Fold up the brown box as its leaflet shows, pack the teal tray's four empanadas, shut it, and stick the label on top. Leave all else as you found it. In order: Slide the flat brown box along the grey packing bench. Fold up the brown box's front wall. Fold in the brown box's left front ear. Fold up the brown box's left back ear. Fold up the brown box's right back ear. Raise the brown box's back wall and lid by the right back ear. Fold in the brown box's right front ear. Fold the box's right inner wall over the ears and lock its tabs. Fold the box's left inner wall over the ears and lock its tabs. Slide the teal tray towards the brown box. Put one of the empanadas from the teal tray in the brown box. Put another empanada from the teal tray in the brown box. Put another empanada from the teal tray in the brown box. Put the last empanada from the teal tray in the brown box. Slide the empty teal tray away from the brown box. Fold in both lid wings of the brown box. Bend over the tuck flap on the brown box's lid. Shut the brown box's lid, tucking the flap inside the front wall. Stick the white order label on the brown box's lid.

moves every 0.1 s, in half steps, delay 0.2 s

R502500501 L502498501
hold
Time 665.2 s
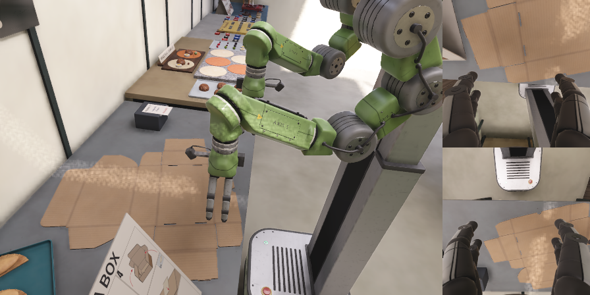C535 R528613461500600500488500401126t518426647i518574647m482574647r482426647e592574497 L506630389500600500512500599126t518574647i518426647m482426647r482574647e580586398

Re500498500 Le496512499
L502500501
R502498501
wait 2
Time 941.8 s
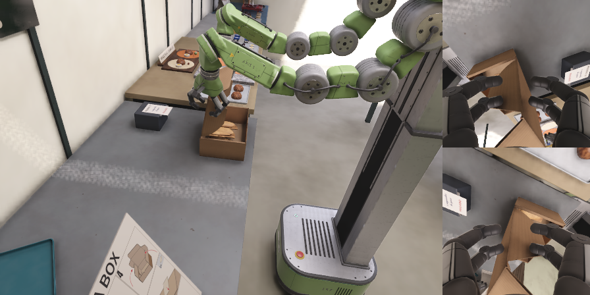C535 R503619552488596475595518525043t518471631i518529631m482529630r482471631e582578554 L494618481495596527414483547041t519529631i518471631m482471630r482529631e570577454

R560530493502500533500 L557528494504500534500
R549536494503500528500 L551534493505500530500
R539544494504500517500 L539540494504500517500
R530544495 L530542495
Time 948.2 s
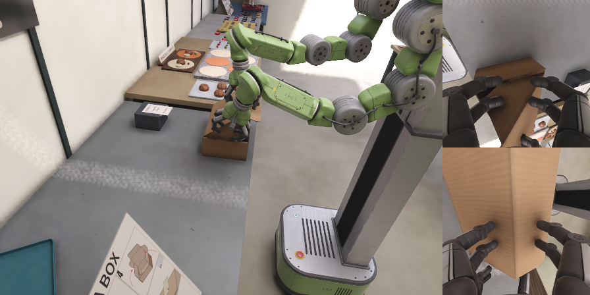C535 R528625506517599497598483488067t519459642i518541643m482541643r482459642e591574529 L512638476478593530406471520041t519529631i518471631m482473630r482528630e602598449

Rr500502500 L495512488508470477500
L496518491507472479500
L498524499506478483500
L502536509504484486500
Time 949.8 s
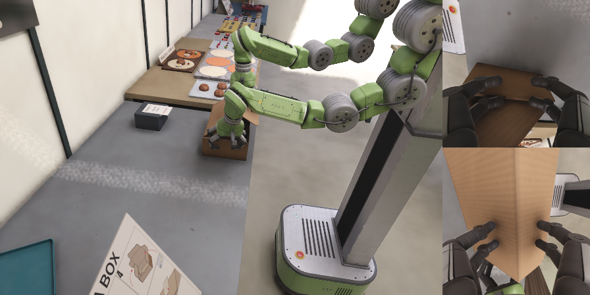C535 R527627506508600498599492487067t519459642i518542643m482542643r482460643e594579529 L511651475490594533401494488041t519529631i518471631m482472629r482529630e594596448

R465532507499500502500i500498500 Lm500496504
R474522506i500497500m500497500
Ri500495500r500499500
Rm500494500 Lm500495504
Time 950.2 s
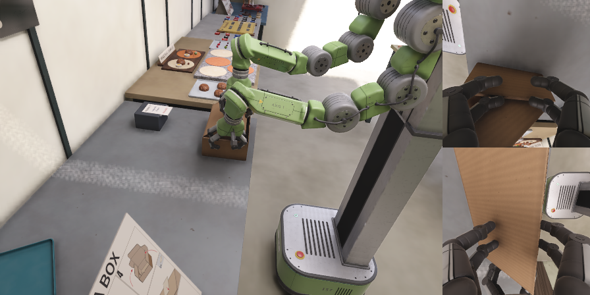C535 R520633507500600500599500488070t519459642i518544642m482544642r482460642e594584529 L511651475490594533401494487041t519529631i518471631m482473630r482529630e594596448

Ri500494500
R502502501i500493500m500493500 Lm500494504
R511514499502500515500m500493500
R521526497503500528500i500493500m500493500 Lm500493504
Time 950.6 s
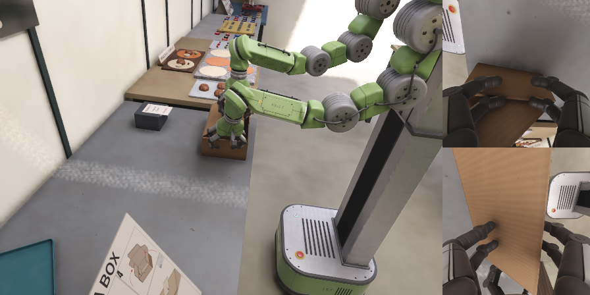C535 R520634507499600500599501488069t519459642i518544642m482544642r482459642e593584529 L511651475490594533401494487041t519529631i518471631m482473630r482529630e594596448

R530534497504500532500t499501500m500493500 Lm500493504
R534534496503500528500 L506506502498500499500m500493504
R536534497502500517500 Lm500492504
R536532497501500502500r500505500
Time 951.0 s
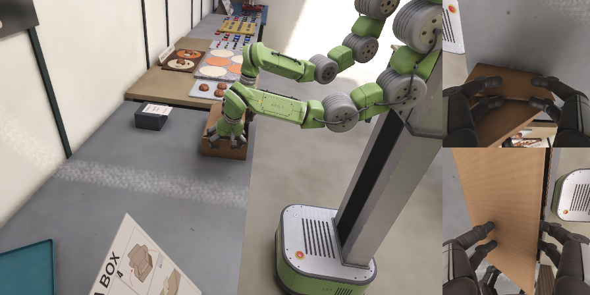C535 R523638506482598502598518488067t519457643i518540643m482540643r482456642e603592530 L511651475490594533401494487041t519529631i518471631m482473630r482529630e594596448

R532528496498500485500t500507500m500496500r500508500 Lm500491504
R523524498495500470500t500508500i500499500m500499500r500510500
R512520501496500462500t500507500i500503500m500503500r500511500 Lm500491504
R506520502497500464500t500506500i500504500m500504500r500510500 Lm500491504
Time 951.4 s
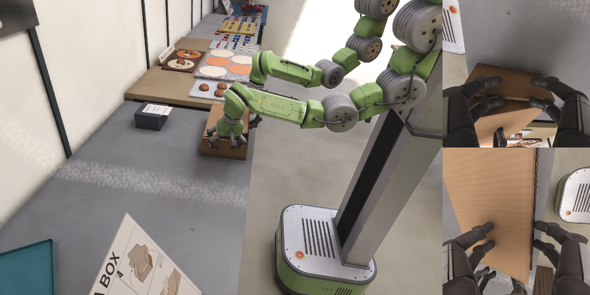C535 R529643505483599501598517488065t518456643i518537642m482537643r482453642e611597532 L511651475491594533401494488041t519529631i518471631m482472630r482529630e594596448

R501512502498500477500r500508500 Lm500491504
R502504501499500489500m500502500 Lm500491504
R504500501t501501500r500502500
Rt501500500r500497500
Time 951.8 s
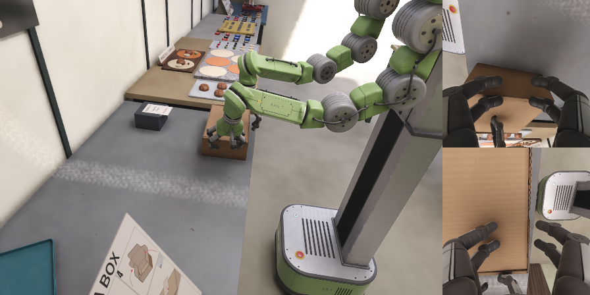C535 R530646505503600500599497488062t518462643i518540642m482540643r482463642e602592530 L511651475491594533401495487041t519529631i518471631m482471630r482529630e594596448

Rt501499500r500495500 Lm500491504
R502504501499500498500t500499500r500495500
Rt500498500
R501506502499500498500r500496500
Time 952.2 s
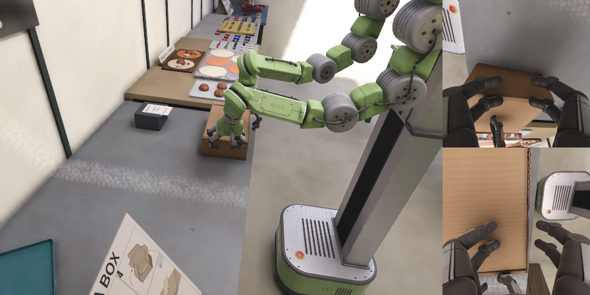C535 R530646505503600500599497488063t519462643i518541642m482540643r482463642e601592530 L511651475491594533401495487041t519529631i518471631m482471630r482529630e594596448

Rt500498500
Rt500497501r500496501
Rr500496501
R499502502t499496501r500495501 L504504499
R497482503502500509500r500495501 L503486488498496499500
R489456510503500521500t499495501r500495501 L502468476499490498500t499499500i500501500m500497502r500498500
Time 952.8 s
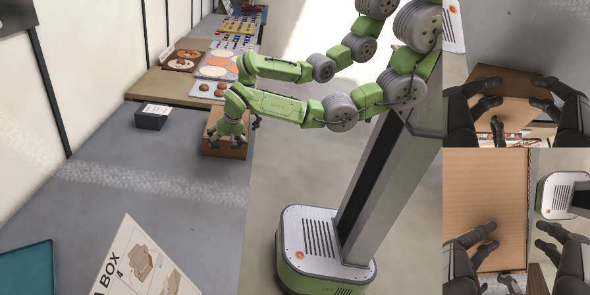C535 R530646505504600499599496488063t519461642i518541642m482540643r482461642e601591530 L511651475491594533401495487041t519529631i518471631m482471630r482529630e594596448

R472434520503500530500t500499500r500499500 L504454476499478496500t499497499i500505498m500507497r500496499
R459430531504500534500t500501500r500502500 L508448484498468493500t500493498i500511496m500517493r500490497
R451434537505500536500 L513444491498462491500t500498500i500502500m500501498r500498500
R449442536504500538500 L514442495498462491500t500499500i500500501m500501500r500499501
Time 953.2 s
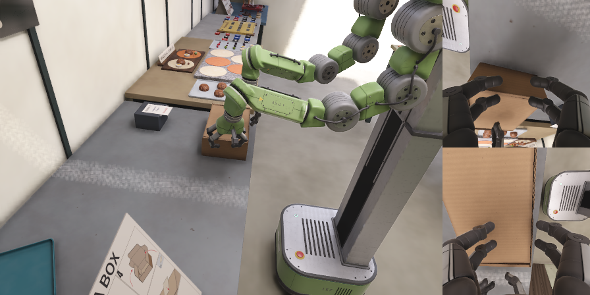C535 R527639507492600501599508488067t518457643i518541642m482540643r482456643e604592531 L511646471490594532402497480039t518528631i518472631m482467633r482528630e594595447

R455450532506500534500 L513448497498464491500t500502500i500500501m500501501r500499501
R462460527505500530500 L511454499499464489500t500497499i500508498m500510498r500493498
R479476517 L510458501499462489500t500499501i500500501m500503501r500500501
R494490507500500508500 L510458501499462489500t500495499i500506498m500505498r500494498
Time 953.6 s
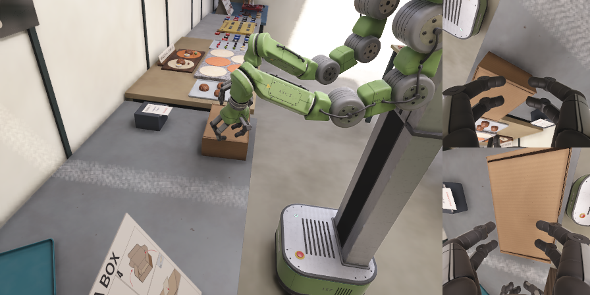C535 R516627514467594504594533489066t518458643i518541642m482540643r482458643e606594533 L513634470487595527411501454033t518525630i518476630m482474630r482524630e597591447

L511458499498462491500t500499501i500497502m500498502r500502502
L511458499498462491500i500499501m500500501r500500501
L511458499499464489500t500500501i500500501m500502500r500499500
L511460499499466489500i500499500m500501500r500501500
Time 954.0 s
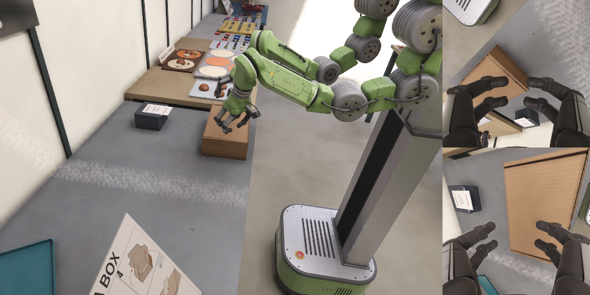C535 R513624517459591504591541489066t518458643i518541642m482540643r482458643e607595534 L515627469487596524425506434025t518522630i518481629m482479629r482520629e597586448

L506474500498478493500
Li500499500m500499501r500501501
hold
hold
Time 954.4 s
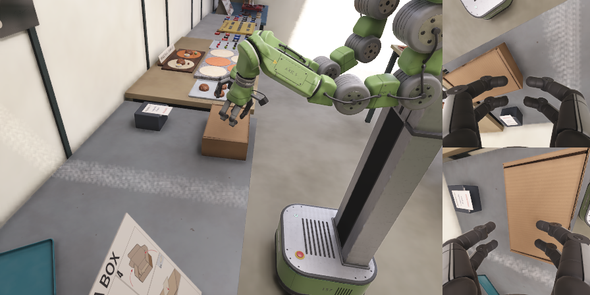C535 R513624516459591504591541489066t518458643i518541642m482540643r482458643e607595534 L516619469488597519445509417026t518521631i518479630m482480630r482520630e597581449

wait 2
Rt500499501i500502501m500502501r500499501
Rt500491504i500510504m500510504r500491504
Rt500479505i500520505m500520505r500480505
Rt501472503i500528503m500528503r500474503
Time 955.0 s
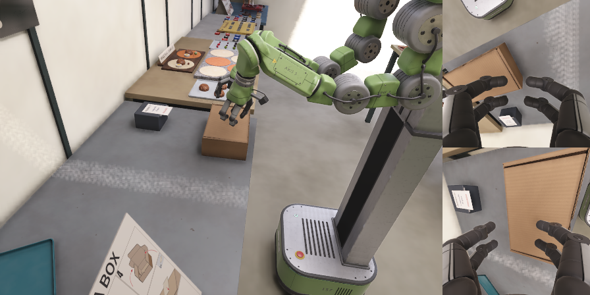C535 R513624516459591504591541489068t518458644i518542643m482542643r482458643e608595534 L516619469488598519445509417026t518521631i518479630m482479631r482521631e597581449

Ri500522501m500522501r500477500
Ri500514499m500514499
Rt500494498
Rt500496499
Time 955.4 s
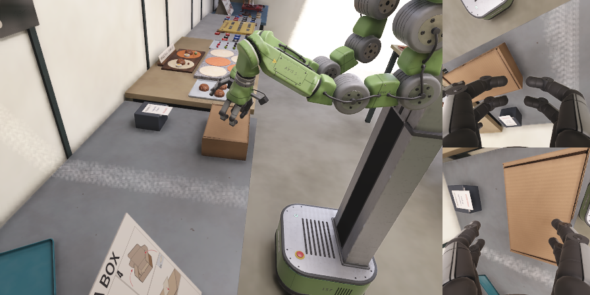C535 R513624516459591504591541489125t519429648i518571647m482570647r482429647e608595534 L516619469488598519445509417026t518521631i518479630m482479631r482521631e597581449

Rt500498499i500501500m500501500
hold
R497498503t500510500i500494500m500494500r500506500
R490498506501502504500t500513500i500488500m500488500r500511500
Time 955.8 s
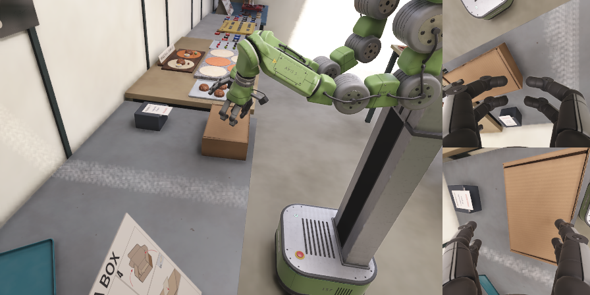C535 R513624516459591504591541489126t519425646i518574647m482574647r482426647e608595534 L516619469488598519445509417026t518521631i518479630m482479631r482521631e597581449

R481498508502502509500t500512500i500488500m500489500r500512500
R477500509501500511500t500508500i500489500m500489500r500511500
R474498512501500511500t500506500i500489500m500489500r500511500
R472496513503500513500t500505500i500489500m500489500r500511500
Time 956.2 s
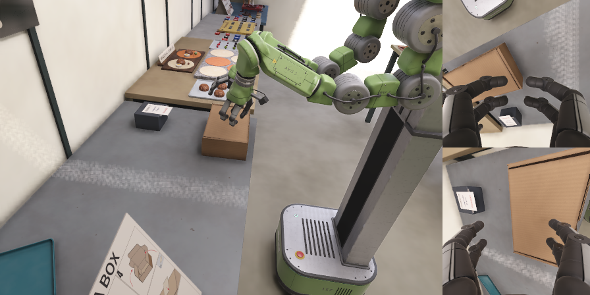C535 R510624518456590505589544489107t519439647i518562647m482562647r482438647e607595534 L516619469488598519445509417026t518521631i518479630m482479631r482521631e597581449

R470498513502500515500t500505500i500489500m500489500r500511500
R467498514500500515500t500506500i500489500m500489500r500511500
R467498514501502513500t500507500i500489500m500489500r500511500
R467496514502502515500t500508500i500489500m500489500r500511500
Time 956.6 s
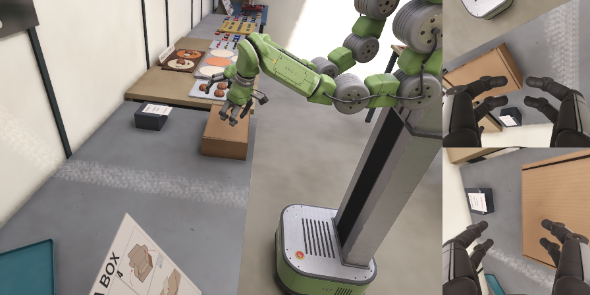C535 R503624520448585506585552489088t519445647i518550647m482550647r482450647e606596534 L516619469488598519445509417026t518521631i518479630m482479631r482521631e597581449

R470498513502500515500t500509500i500488500m500488500r500512500
R469498515502500515500t500509500i500488500m500488500r500512500
R467498514502500515500t500509500i500488500m500488500r500512500
R467496514502500515500t500510500i500488500m500488500r500512500
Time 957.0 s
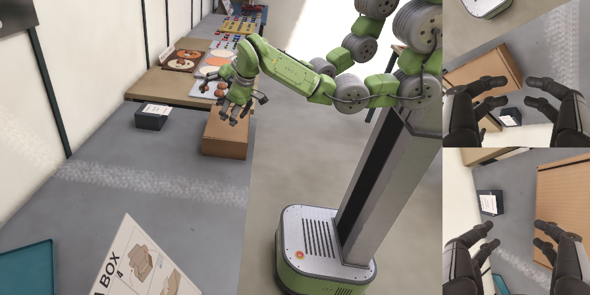C535 R497623523442581508580559489068t519454647i518538647m482538647r482462647e605597535 L516619469488598519445509417026t518521631i518479630m482479631r482521631e597581449

R469498515503502513500t500512500i500494500m500494500r500506500
R469498515501502513500t500512500i500495500m500495500r500505500
R468498512500500515500t500505500i500498499m500498499r500502499
R468496512502500515500t500507498i500486496m500486496r500514496
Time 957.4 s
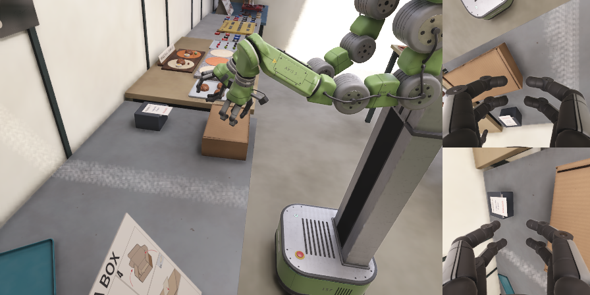C535 R488623526434574510573567490041t519468647i518525647m482525647r482475647e603598535 L516619469488598519445509417026t518521631i518479630m482479631r482521631e597581449

R470498513502500515500t500502500i500499500m500499500r500501500
R469498515502500515500t500505499i500494499m500494499r500506499
R472498513501500513500t500514496i500485494m500485494r500515494
R472496511501502513500t500502501i500504501m500504501r500496501
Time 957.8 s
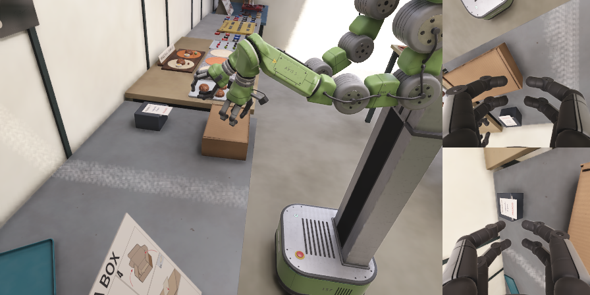C535 R481623528427567510567574491027t519475646i518518645m482518645r482482645e601598536 L516619469488598519445509417026t518521631i518479630m482479631r482521631e597581449

R477500510501502511500
R479498509501500511500
R481498508502500509500
R486496507500500508500t500499500
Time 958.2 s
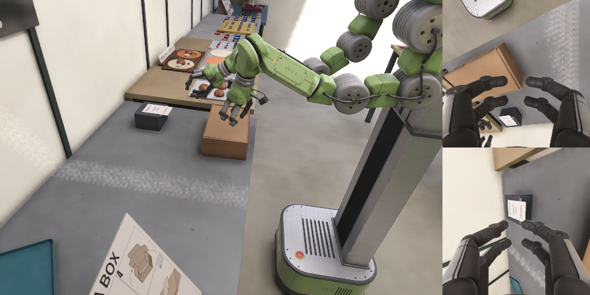C535 R475622531422561512560579491025t519479647i518519646m482519646r482481646e599598536 L516619469488598519445509417026t518521631i518479630m482479631r482521631e597581449

R490498506500500506500
hold
hold
hold
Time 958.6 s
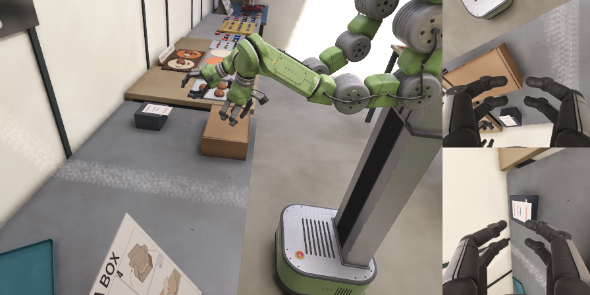C535 R472622532419557512557582492029t519477647i518522647m482523647r482478647e598598537 L516619469488598519445509417026t518521631i518479630m482479631r482521631e597581449

R502498501
R502508501e496512499 L502508501e498514499
R502524501e496530499 L502524501e498530499
R502542501e496546499 L504542501e498546499
R502548501e496550499 L502550501e498552499
R502552501e498550499 L502552501e498552499
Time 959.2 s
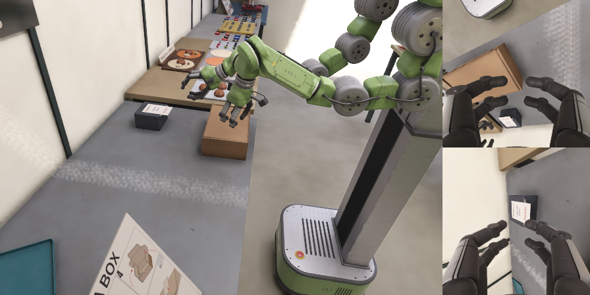C535 R472625532419557512556582492029t519477647i518522647m482523647r482478647e598601537 L516621469488598519445509417026t518521631i518479630m482479631r482521631e597584449

R502546501e496548499 L502544501e498548499
R502532501e496536499 L502532501e498536499
R504512501
R502500501
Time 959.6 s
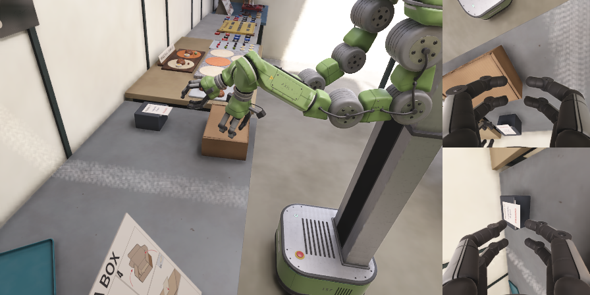C535 R472635532419557512557582492029t519477647i518522647m482523647r482478647e598611537 L516632469488598519445509417026t518521631i518479630m482479631r482521631e597594449

hold
hold
hold
R483518504501502502500 L502500501
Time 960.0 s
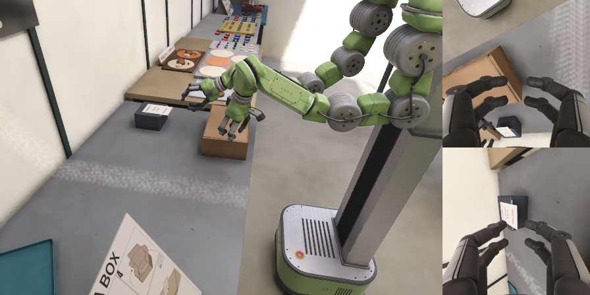C535 R472637532419557512556582492029t519477647i518522647m482523647r482478647e598613537 L516633469488598519445509417026t518521631i518479630m482479631r482521631e597596449

R461538508500502506500
R444552510502502509500
R439552511502502509500t500501500i500499500m500499500r500501500
R444540508500502508500t500505498i500494498m500493498r500506498
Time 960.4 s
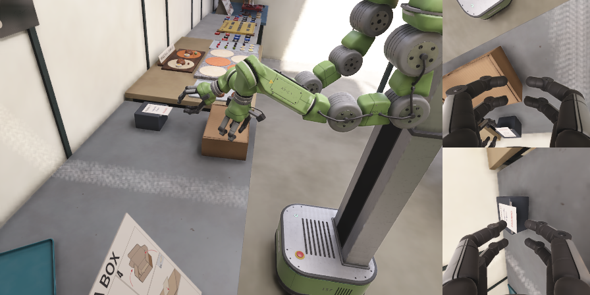C535 R468641533418556513555583492029t519477647i518522647m482523647r482477647e595612536 L516634469488598518445509417026t518521631i518479630m482479631r482521631e597596449

R453526506t500503500i500498500m500498500r500502500
R461514506501500504500t500503499i500496499m500496499r500504499
R469508507t500506498i500491497m500491497r500509497
R484504504499500502500t500501500i500498500m500498500r500502500
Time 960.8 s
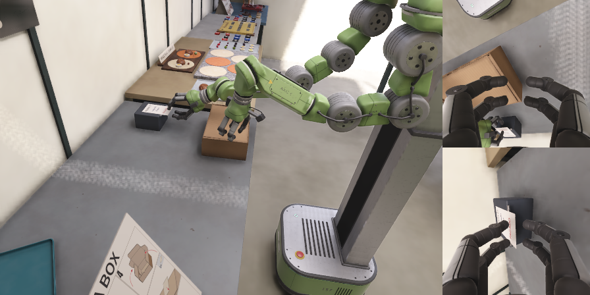C535 R455650535415551514551586491023t519480646i518519646m482519646r482481646e585607536 L516634469488598518445509417026t518521631i518479630m482479631r482521631e597596449

Rt500505499i500493498m500492498r500507498
R502498501t500497502i500505502m500505502r500495502
Rt500500501i500501502m500501502r500499502
Rt500502501i500499502m500499502r500501502
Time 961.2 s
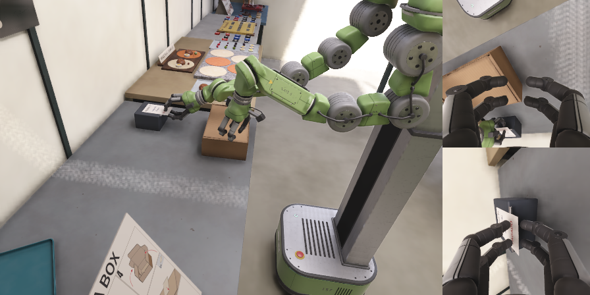C535 R451651535415550514550586491013t519484645i518514645m482513645r482486645e580603536 L516634469488598519445509417026t518521631i518479630m482479631r482521631e597596449

Rt500504500i500497501r500503501
Rt500505500i500495500m500495500r500505500
Rt500504500i500495500m500495500r500505500
Rt500504500i500495500m500495500r500505500
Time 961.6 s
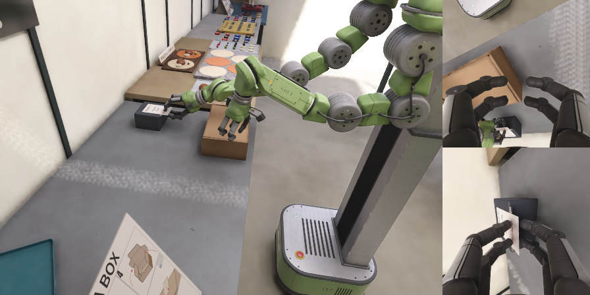C535 R451651535415550514550586491012t519486646i518514647m482513647r482486647e580602536 L516634469488598519445509417026t518521631i518479630m482479631r482521631e597596449

Rt500504500i500495500m500495500r500505500
Rt500504500i500495500m500494500r500505500
Rt500504500i500495500r500501500
Rt500502499i500496498m500495498r500505498
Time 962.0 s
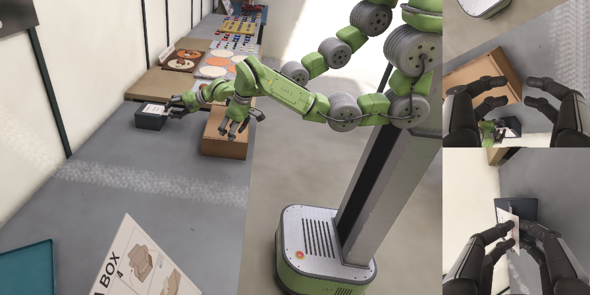C535 R451651535415550514550586491003t519490646i518509647m482509647r482490647e580602536 L516634469488598519445509417026t518521631i518479630m482479631r482521631e597596449

Rt500507496i500489494m500488494r500513494
Rt500512494i500482490m500482490r500520490
Rt500513493i500482490m500482489r500521489
Ri500483491m500483490
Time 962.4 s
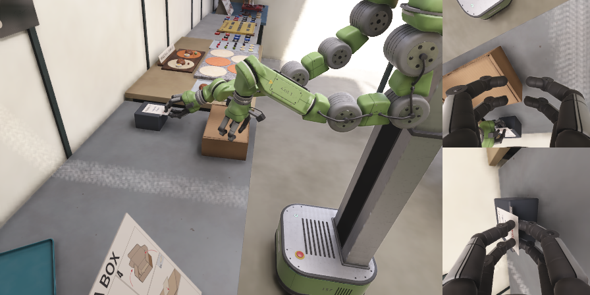C535 R451651535415550514549587491000t519492646i518506646m482506647r482492647e580602536 L516634469488598519445509417026t518521631i518479630m482479631r482521631e597596449

hold
hold
R515486500
R525468498
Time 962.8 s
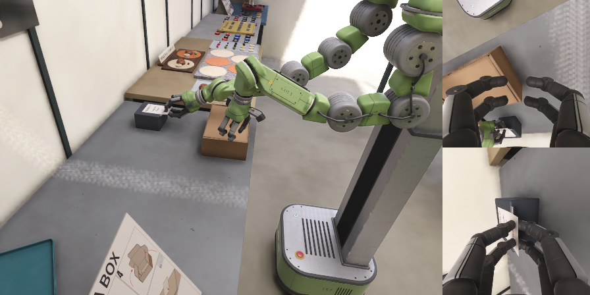C535 R451650535414550514549587491000t519493645i518505646m482505646r482493646e580602536 L516634469488598519445509417026t518521631i518479630m482479631r482521631e597596449

R536460495
R539452494i500486492r500518490
R539456494
R539458494
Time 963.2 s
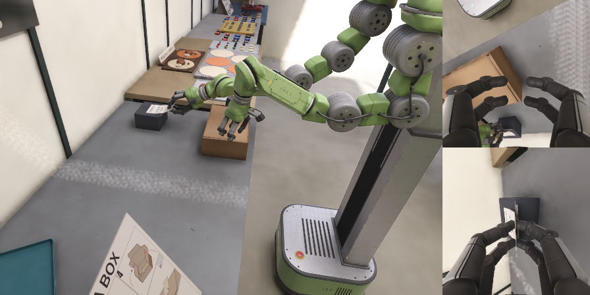C535 R455644535415550514550586492000t519493645i518504645m482504645r482493646e585606536 L516634469488598519445509417026t518521631i518479630m482479631r482521631e597596449

R541446494
R546432491
R557420488
R566420484
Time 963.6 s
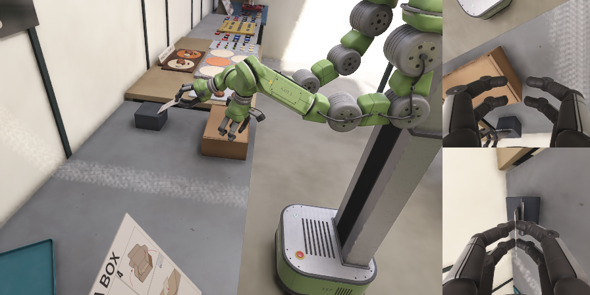C535 R463636534415550514550586492000t519493645i518505645m482505645r482494646e592610536 L516634469489598519445509417026t518521631i518479630m482479631r482521631e597596449

R577434475500498500500
R586454462500496500500
R590474455500496500500
R593484452500496500500
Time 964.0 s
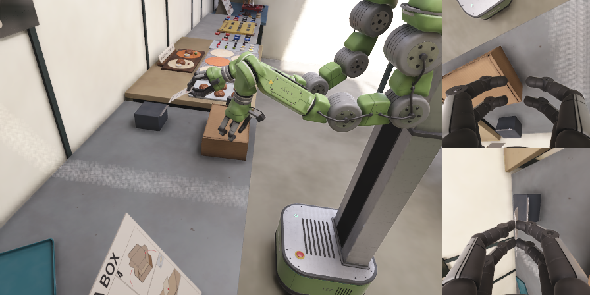C535 R476621530415550514550586492000t519493645i518505645m482505645r482494646e602613536 L516634469488598519445509417026t518521631i518479630m482479631r482521631e597596449

R595492452500494500500
R598494457e571524506
R601498468e574522511
R603502479e574518517
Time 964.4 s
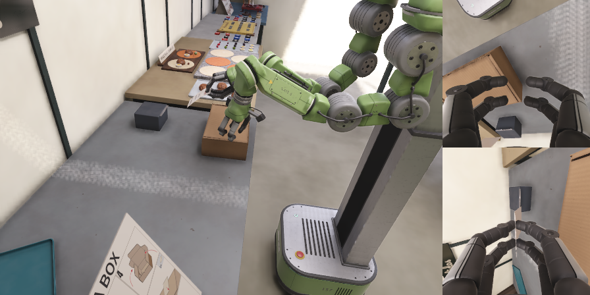C535 R497617519414550510550587494000t519493645i518505645m482505645r482494646e616617535 L516634469489598519445509417026t518521631i518479630m482479631r482521631e597596449

R590502486e567510520
R572504492e553508518
R542502497e530504512
R515502498e511502505
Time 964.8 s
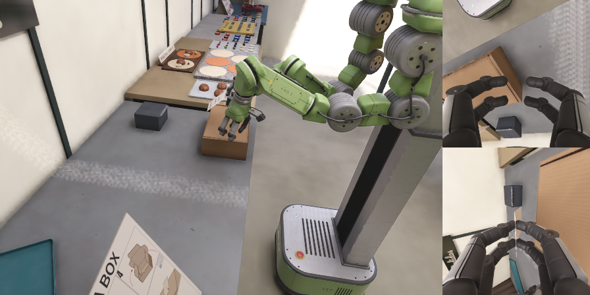C535 R514617515414550510550587494000t519493645i518505645m482504645r482494646e631621538 L516634469488598519445509417026t518521631i518479630m482479631r482521631e597596449

Re500500500
hold
hold
R502498501500498500500
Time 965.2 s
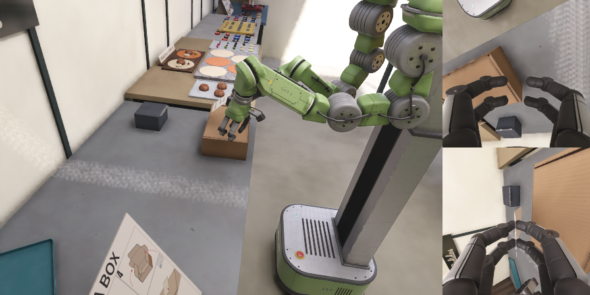C535 R519618515414550510550587494000t519493645i518505645m482504645r482494646e634621540 L516634469488598519445509417026t518521631i518479630m482479631r482521631e596596449

R506510500
R511530499
R513546499
R513552499501500498500
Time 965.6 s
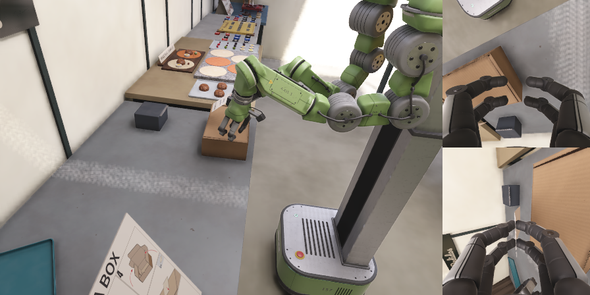C535 R520619514414550509550586494000t519493645i518505645m482504645r482494646e635621540 L516634469488598519445509417026t518521631i518479630m482479631r482521631e597596449

R513554499500500494500
R515550500499500489500
R517548498498500485500
R521548497498500483500
